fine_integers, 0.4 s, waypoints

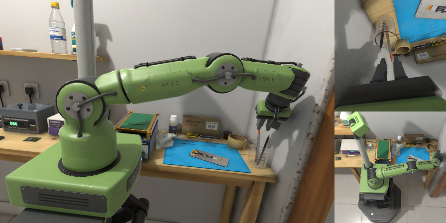R 579 274 929, 13 58 -80, -99 16 -4, 22. Camera 236 -391 1151, -5 96 -29, 99 8 7
57932,27429,92893,-16895,19543,5113,2208

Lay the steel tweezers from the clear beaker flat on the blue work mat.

58325,28750,87480,-16916,19550,5073,2208
